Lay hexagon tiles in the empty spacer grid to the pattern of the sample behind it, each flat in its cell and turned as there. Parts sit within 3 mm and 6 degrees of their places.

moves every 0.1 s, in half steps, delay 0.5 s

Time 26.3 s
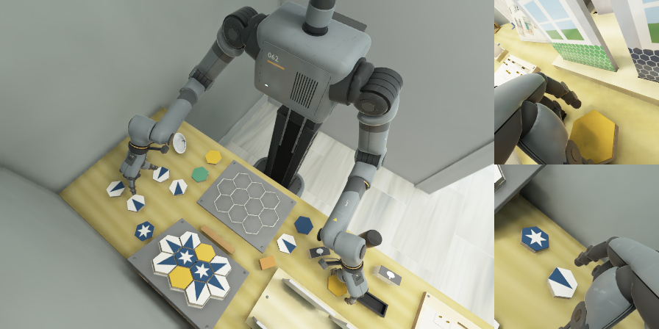C562 R413702341500600500441500419071t517487622i529605623m506544575r487540567e463671441 L595724252500600500453500588052t517500623i528408625m506456575r487460567e621678357

hold
L498506501t500497500i500502500
L497496502t500494497i500504498
L496496500t500494496
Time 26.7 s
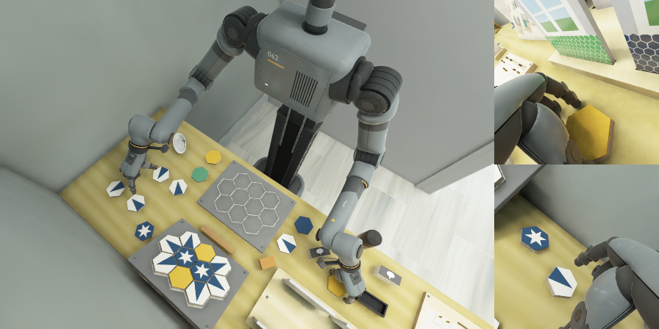C562 R413702342500600500441500419071t517487622i529605623m506544575r487540567e463670441 L596727252500600499453501588052t517500623i528407625m506456575r487460567e621678358

L498496501t500494493i500506495
Lt500496493i500505493
Lt500496493i500505493
Lt500498502i500502502m500500499r500500499
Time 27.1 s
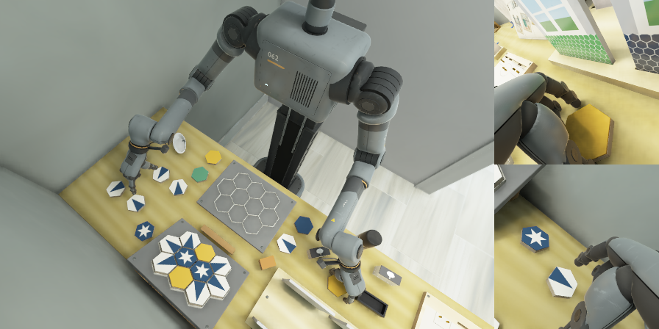C562 R413702341500600500441500419071t517487622i529605623m506544575r487540567e463671441 L595727253500600499453501588051t517499623i528407625m506456575r487460567e621678358

Lt500496504i500503505m500500497r500500497
Lt500495503i499505502
Lt501492496i500508495m500500497r500500497
Lt501495496i500505495m500500497r500500497
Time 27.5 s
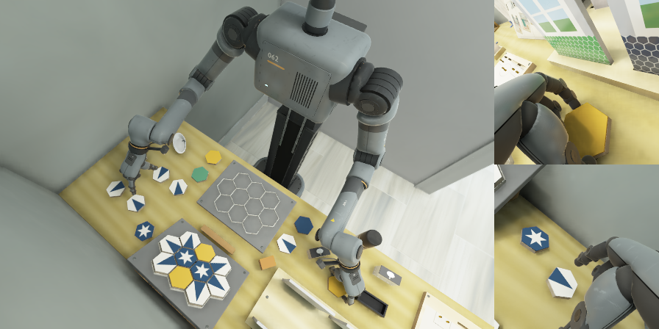C562 R413702341500600500441500419071t517487622i529605623m506544575r487540567e463671441 L595727253500600500453500588040t517492616i527414619m506456575r487460567e620678358

Lm500500497r500500497
Lm500500497
Lt500497499i499506500m500500497r500499498
Lt500496499i499507499m500500497r500499498
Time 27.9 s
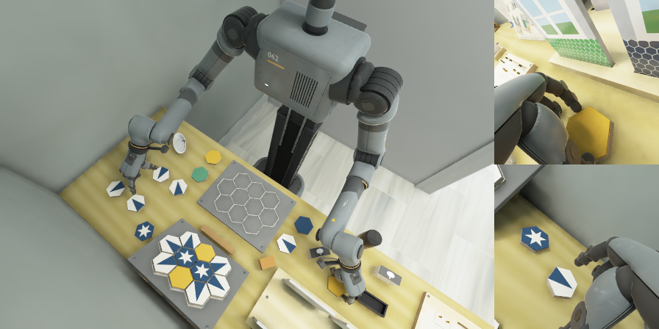C562 R413702341500600500441500419071t517487622i529605623m506544575r487540567e463670441 L595726253499600500453500588036t517489618i527417622m506456573r487460565e620678358

Lt500494499r500499498
Lt501492499i500507499m500499498r500499498
Lt501494499i500505499
L500500500t500498500i500502500m500500501r500500501
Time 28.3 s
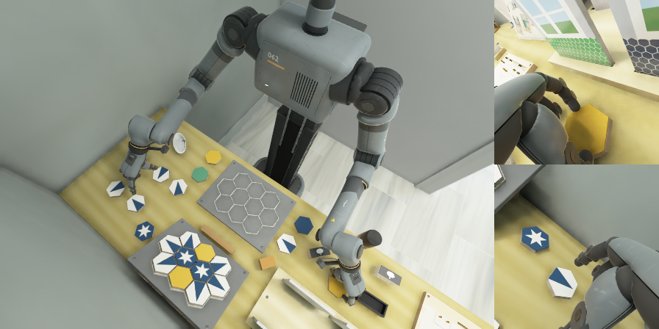C562 R413702341500600500441500419071t517487622i529605623m506544575r487540567e463671441 L595726253500600500453500588034t517487614i527418617m506456569r487460562e621678358

L500498500t500500501i500499501
L500500500t500501502i500499503
L500502500t500503504i500498504
L500504500t500503504i500498504
Lt500507507i500494506m500500501r500501501
Lt501507507i501494505m500500504r500501503
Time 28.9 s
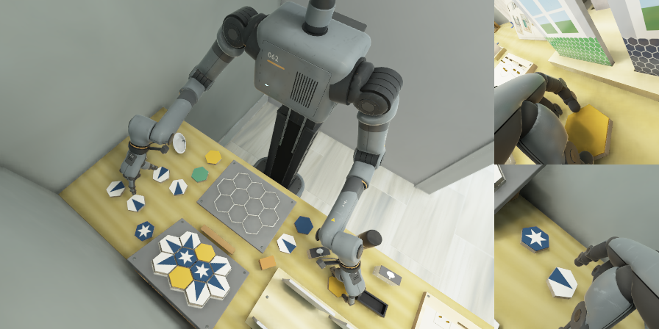C562 R413702341500600500441500419071t517487622i529605623m506544575r487540567e463671441 L595726253500600500453500588035t517488614i527419617m506456567r487458559e621678358

Lm500500505r500501505
Lt502501502i500498500m500500505
Lm500500504r500500503
L501512502t502500500i501496500r500500502
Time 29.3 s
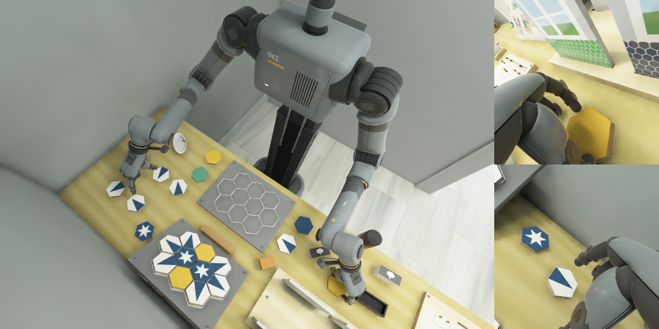C562 R413702341500600500441500419071t517487622i529605623m506544575r487540567e463671441 L595725252499600500453500588037t516490618i527417621m506456568r487459560e620678358

L501498502t501501500i500496500
L499486503t501502500e508496502
L493482511
L488482522t499502500
